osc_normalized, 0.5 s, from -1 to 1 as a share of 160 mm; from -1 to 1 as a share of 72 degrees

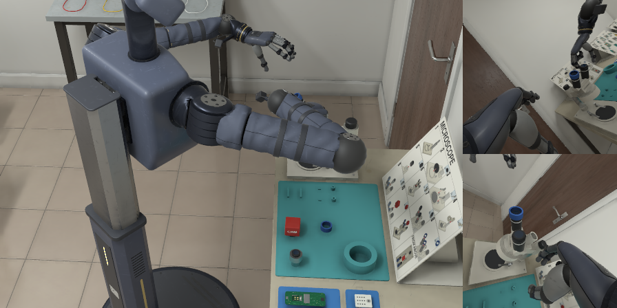R 473 -203 1008, 17 -16 -97, 98 9 16, 47, tips 15 16 124, 24 78 126, 7 78 125, -10 40 66, -22 39 60. L 629 109 1031, 22 -61 -76, -19 74 -65, 96, tips 15 12 123, 21 -106 124, 4 -106 125, -13 -107 122, -28 -104 102. Base. Camera -678 -1184 2255, 48 57 -66, 75 -66 -3

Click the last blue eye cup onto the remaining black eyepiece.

[-0.241, -0.536, -0.441, 0.071, 0.073, 0.001, 0.02, 0.000, 0.000, 0.000, 0.000, 0.000, 0.000, 0.000, 0.000, 0.000, 0.000, 0.000, 0.000, 0.000, 0.000, 0.000, 0.000, 0.000, 0.000, 0.000, 0.000, 0.000, -1.00, 0.000, 0.000, 0.000, 0.000, 0.000, 0.000, 0.000, 0.000, 0.000, 0.000, 0.000, 0.000, 0.000, 0.000, 0.000, 0.000, 0.000, 0.000]
